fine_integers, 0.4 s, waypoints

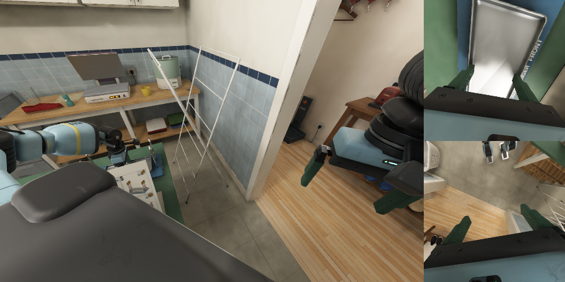R 346 -116 1193, 0 0 -100, 0 100 0, 110. L 329 640 867, -1 0 -100, -68 -73 1, 84. Base. Head 27 40. Camera 106 39 1440, 68 35 -64, 45 -89 0
34647,-11566,119280,-18,-31407,-5,11000,32895,64043,86664,29175,-11498,-131,8441,0,0,0,4713,6973

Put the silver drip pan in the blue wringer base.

34613,-11605,119282,-18,-31409,-8,11000,32972,64062,85596,29189,-11421,-103,8800,-1,-13,-1,4711,6965
